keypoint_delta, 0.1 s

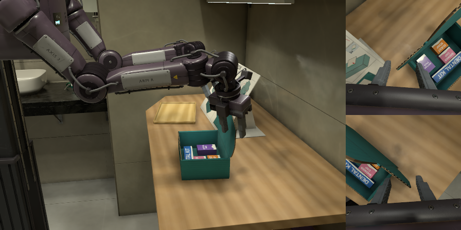R 169 370 867, 19 96 21, 73 1 -68, 50. L 157 368 1180, 38 85 -36, -68 0 -73, 50. Base. Camera 556, -1 34 94, 100 3 0

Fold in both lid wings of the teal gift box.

R496500500504500497498500504 L496500499504501504498501497 B500500500
